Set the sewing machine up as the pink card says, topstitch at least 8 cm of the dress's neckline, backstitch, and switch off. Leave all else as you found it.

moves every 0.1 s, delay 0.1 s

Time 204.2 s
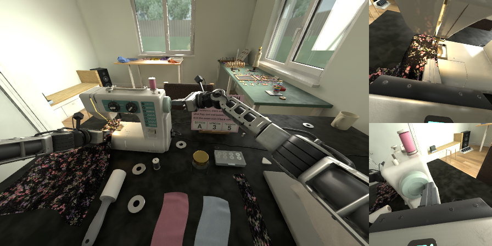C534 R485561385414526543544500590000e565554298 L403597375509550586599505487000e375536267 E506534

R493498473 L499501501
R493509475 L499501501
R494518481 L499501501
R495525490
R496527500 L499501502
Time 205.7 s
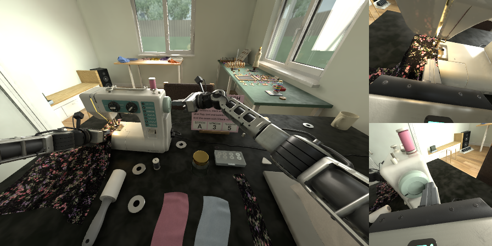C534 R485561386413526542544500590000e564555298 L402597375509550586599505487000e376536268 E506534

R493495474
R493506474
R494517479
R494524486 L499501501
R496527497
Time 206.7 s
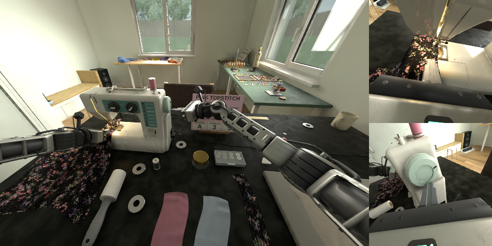C534 R484570380413525542543500590000e568562295 L402597376509550586599505487000e376536268 E506534

R498482515 L512486486
R497476508 L526481478
R496473498 L542478477500501497500
R495474488 L553478481500501495500
R494482479 L559479485500502496500
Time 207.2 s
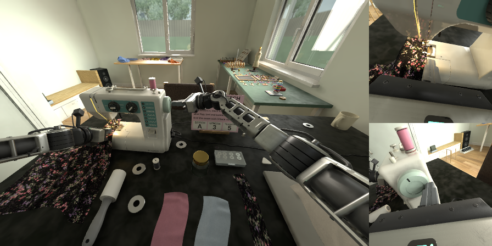C534 R485562386413526542544500590000e564555298 L413589368510550586599503487000e374534263 E506534

R493492474 L561483486500503499500e510492523
R493504473 L561487490
R493514476 L560490494500502500500
R494522485 L556495498499503499500
R495526494 L550497501e525495536
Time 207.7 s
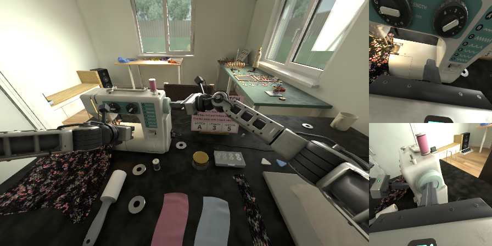C534 R484561376413525543545499589000e574557295 L444582362514550586599501483000e380532276 E506534

R497526505 L537499504500501500500e524496530
R497522513 L525501505e518499521
R497513511 L512501504e508499510
Le504499504
hold
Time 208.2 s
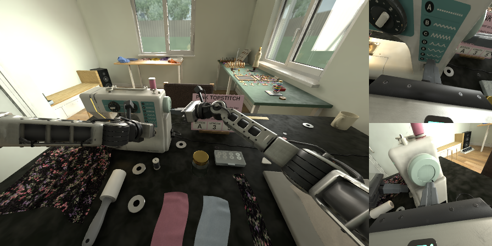C534 R484569378413525542544500590000e570562294 L462580363516550585598500481000e390530290 E506534

hold
hold
hold
hold
hold
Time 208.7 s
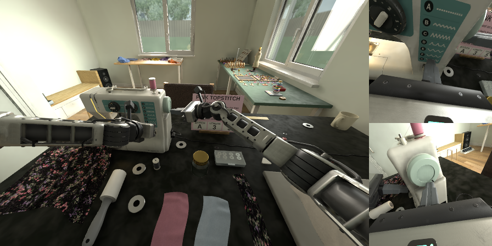C534 R484569378413525542544500590000e570562295 L462580363516550585598500481000e390530290 E506534

hold
hold
hold
hold
hold
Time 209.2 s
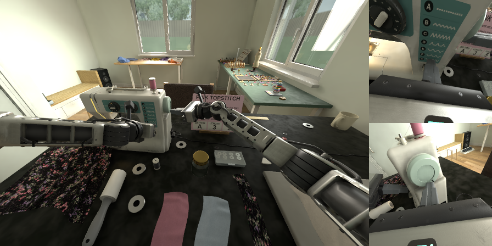C534 R484569378413525543544500590000e570562295 L462580363516550585598500481000e390530290 E506534

hold
L499506500
L499511500500501500500
L499513500
L499512501
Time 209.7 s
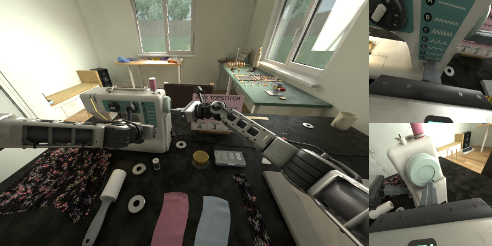C534 R484569378413525543544500590000e570562295 L462582363517550585598500481000e390531290 E506534

L499513501
L499512501
L499510500
R498503501
R499503510
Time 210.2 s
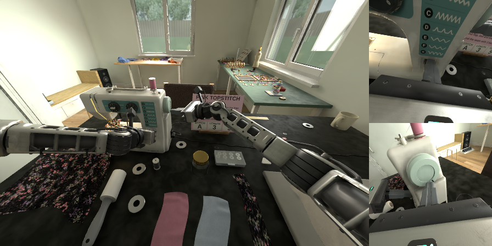C534 R484569379413525543544500590000e570562295 L462587364517549585598500480000e391534291 E506534

R499501519
R498494521
R498485518
R497478511
R496474504
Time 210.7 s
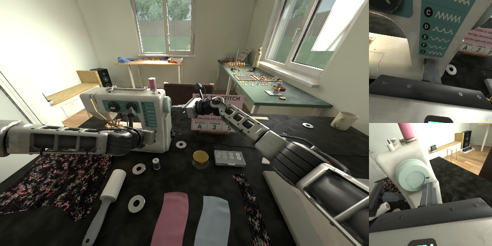C534 R485568386413526542543500590000e563558297 L462587363517549585598500480000e391534291 E506534

R495475493
R494478485
R493487478
R493496475
R493507475
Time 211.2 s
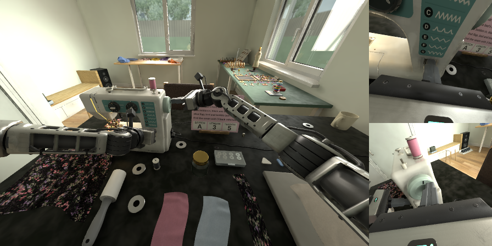C534 R485558382414526543545499589000e569554297 L462587363517549585598500480000e391534290 E506534

R493516479
R494523487
R495526496
R497524506
R497520514
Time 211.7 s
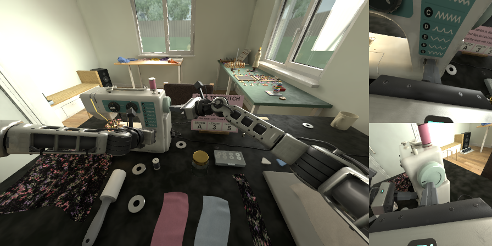C534 R484565375413525543544499590000e574560294 L462587364517549585598500480000e391534291 E506534

R498512521
R498504524
R498494522
R498486518
R497479512
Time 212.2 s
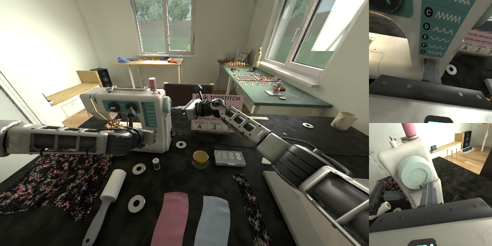C534 R485569384413525542543500590000e564560297 L462587364517549585598500480000e391534291 E506534

R496474504
R495474494
R494478485
R493487478
R493496474
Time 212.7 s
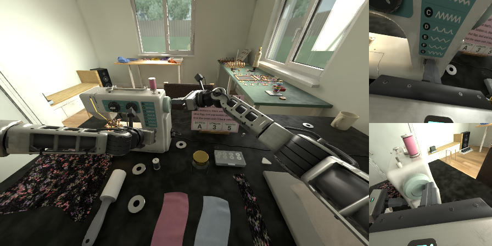C534 R485559384414526543544499590000e566554298 L462587363517549585598500480000e391534290 E506534

R493507475
R494516479
R494523487
R495526496
R497524507
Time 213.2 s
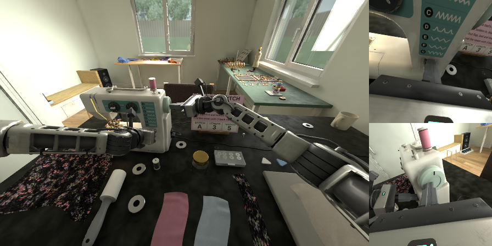C534 R484562375413525543544499590000e575559295 L462587364517549585598500480000e391534291 E506534

R497520515
R498512521
R498504523
R498494522
R498486519
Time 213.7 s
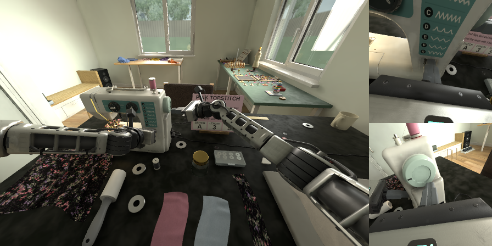C534 R485570382413525542543500590000e567561296 L462587364517549585598500480000e391534291 E506534

R497479512
R496475504
R495475493
R494478486
R494486487
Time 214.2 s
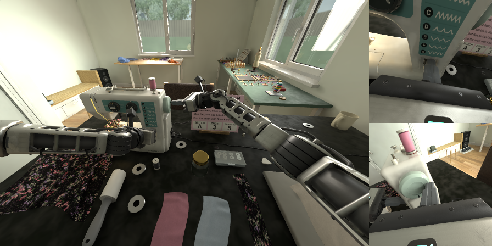C534 R485561386413526543544499590000e564554298 L462587363517549585598500480000e391534290 E506534

hold
hold
hold
hold
hold
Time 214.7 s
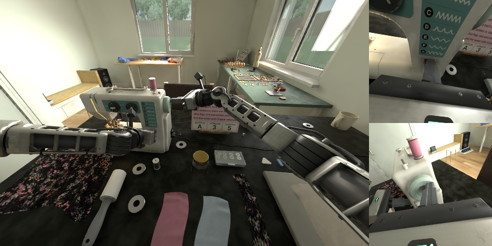C534 R484558383413526543544499590000e568554298 L462587363517549585598500480000e391534290 E506534

hold
hold
hold
hold
hold
R496498489
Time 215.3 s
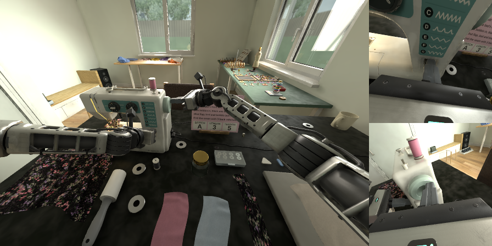C534 R484558383413526543544499590000e568554298 L462587363517549585598500480000e391534290 E506534

R495500479
R494508475
R494517480
R495523489
R496526497
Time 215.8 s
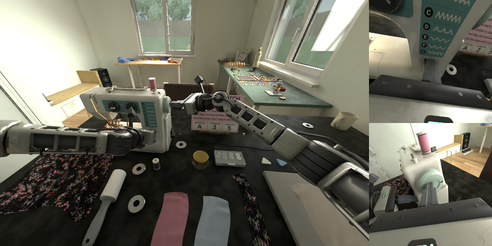C534 R484560376413525543544499590000e575557295 L462587364517549585598500480000e391534291 E506534

R497525508
R498521516
R498512522
R498502524
R498492522
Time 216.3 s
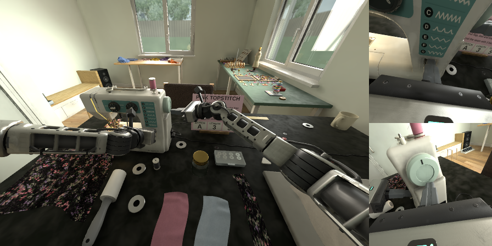C534 R484570380413525542543500590000e569562295 L462587364517549585598500480000e391534291 E506534

R498484518
R497477510
R496474501
R495475491
R494479483
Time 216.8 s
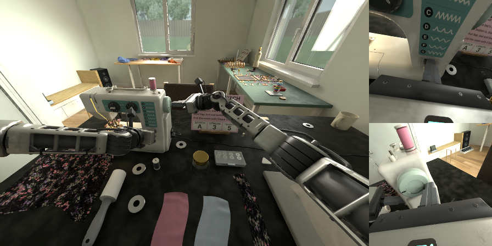C534 R485563386413526542544500590000e563555298 L462587363517549585598500480000e391534290 E506534

R493488477
R493498474
R493510476
R494518481
R495524490
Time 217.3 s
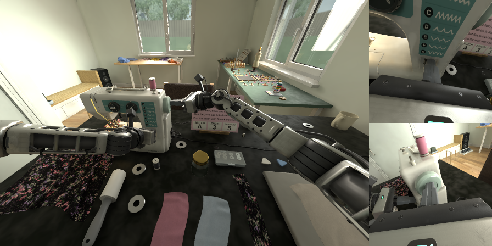C534 R484559377414525543545499589000e574556296 L462587363517549585598500480000e391534291 E506534

R496527499
R497524510
R498519518
R498509522
R498500523
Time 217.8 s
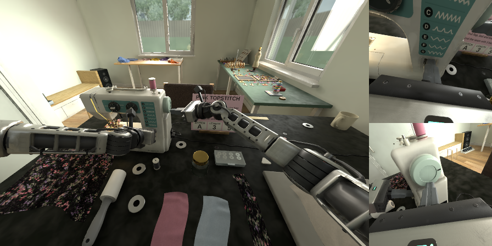C534 R484569378413525542543500590000e570562295 L462587364517549585598500480000e391534291 E506534

R498490521
R498482516
R497476508
R496473499
R495476489
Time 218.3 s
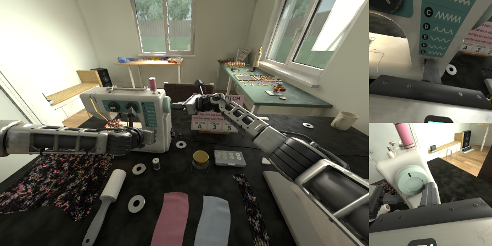C534 R485565387413526542543500590000e563556298 L462587363517549585598500480000e391534290 E506534

R494481481
R493491476
R493501474
R493512477
R494520483
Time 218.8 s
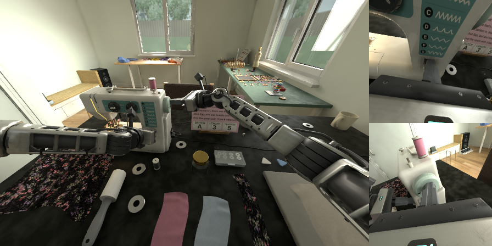C534 R484558379414526543545499589000e572555296 L462587363517549585598500480000e391534290 E506534

R495525492
R496527502
R497523513
R498516520
R498506523
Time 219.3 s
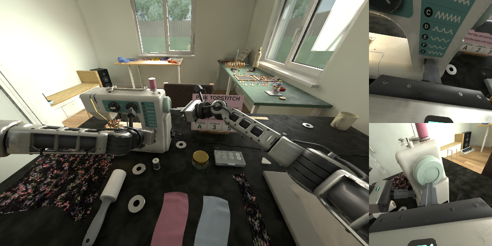C534 R484568377413525542544499590000e572562294 L462587364517549585598500480000e391534291 E506534

R498499523
R498497516
hold
hold
hold
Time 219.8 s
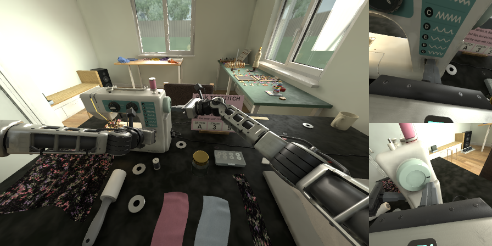C534 R485569385413525542543500590000e564559297 L462587364517549585598500480000e391534291 E506534

hold
hold
hold
R511502501
R522506500499502498500 L500502500
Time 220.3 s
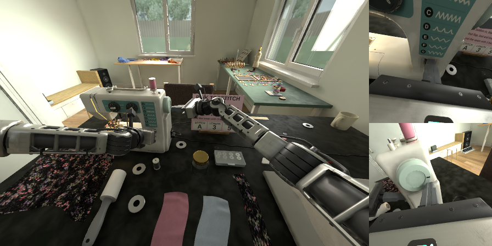C534 R484569385413525542543500590000e564559297 L462587364517549585598500480000e391534291 E506534

R521523501496509494500 L500494500
R510541502492515490500 L499485499499500500500
R502551501491518488500 L494483491498499500500
R501550501491518488500 L490486484498498500500
R500545502492516490500e492494504 L484491475493497501500
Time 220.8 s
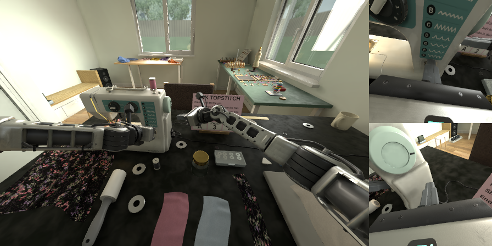C534 R491584385426540553559501581000e572559295 L461583362516550585598500481000e389531289 E506534

R498539504494514492500e484501503 L477498468486496502500
R495530505496510494500 L471507464476494503500
R493517507 L468514462468493504500
R493511509 L470518459466493503500
R492509510 L474521456470494502500
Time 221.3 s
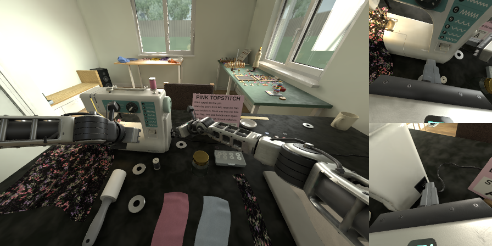C534 R489602387443554562574499568000e564559297 L449583345507575566599499490000e382526278 E506534

R491508510 L477523454475495502500
R491508510 L480525453480496501500e489505481
R494507506 L483526453483496501500
R497503499 L484526453484496501500
R499500495 L487520462487497500500
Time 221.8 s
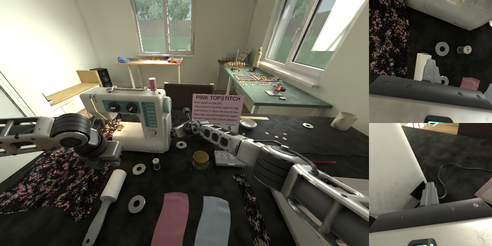C534 R485606391443554562574499568000e552561297 L437595321501596529600499499000e377528269 E506534

R499499493 L494509481
R499500492499500500500
R498500490
R502498491
R508494495
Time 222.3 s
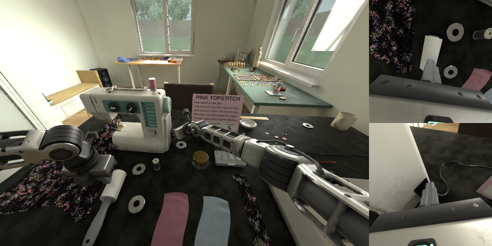C534 R485606388444554562574500567000e557561297 L434600311500598518600499502000e374531264 E506534

R513488491 L500500500
R518484485
R516486484
R508493491
R501499497500500500500
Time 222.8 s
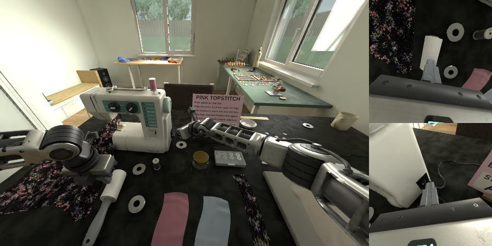C534 R491601382444554562574500567000e570558296 L434600311500598518600499502000e374531264 E506534

hold
hold
hold
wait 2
L500500501
hold
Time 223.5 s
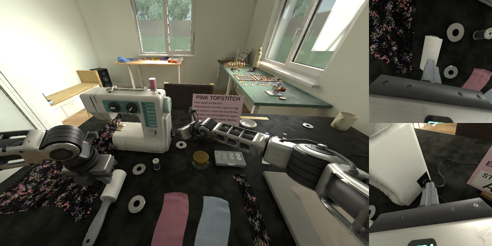C534 R492600382444554562574500567000e571558296 L434601311500598518600499502000e374531264 E506534

hold
hold
R504490496 L500500500500500500540
R508480492 L500500500500500500540
R512474488 L500500499500500500540
R513476485500499500500 L500502500500500500533
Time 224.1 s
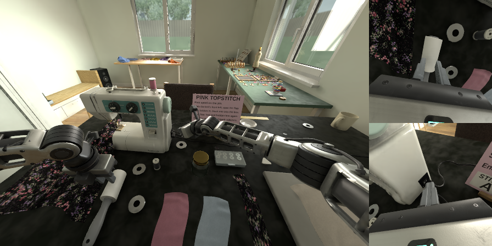C534 R493596380444554562574500567000e575557295 L434601312500598518600499502039e374531264 E506534

R518478479500498500500 L500511500499499501500
R524480472500496500500 L500520500
R527481469500496500500e540487483 L500524499
R525482470499496501500 L500523500
R515489480499497501500 L499523500
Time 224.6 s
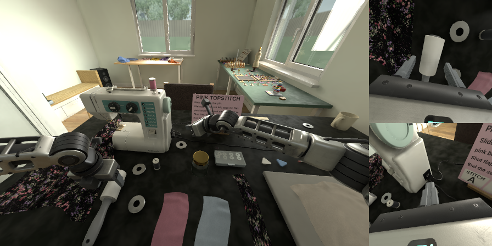C534 R504585368441554560571499570000e592552289 L434607311499599517600500503072e375532266 E506534

R506496493 L500522500
R500500499 L500514500
hold
L500500500
hold
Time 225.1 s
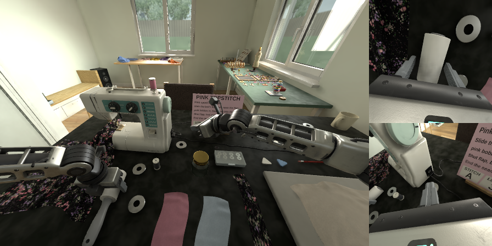C534 R508582363439554558569500572000e598550286 L434616312499599517600500503072e376534269 E506534

R501501497500500500540 L500500500500500500476
R505503477501500500540
R510506455501500501540
R514509446502500501540
R517513447502500502540
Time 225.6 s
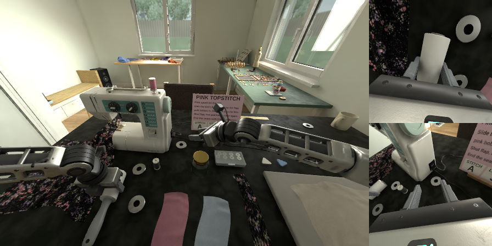C534 R511583350439553559569500572064e603552281 L434616312499599517600500503051e376534269 E506534

R520519450502500502525 L500500500500500500496
R523524454502499502500e527509456 L499498501
R527530464502499502500e524505457 L496489505
R527532475502500503500e518507459 L492481512501499500500
R518522487501500502500e509506474 L483485524
